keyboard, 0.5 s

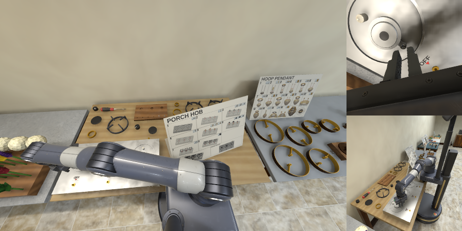R -538 682 156, 0 100 0, 86 0 -51, 14. Base. Camera 778, 0 81 59, 100 0 0

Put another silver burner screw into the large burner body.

> d63 r47 w57 q5 z10
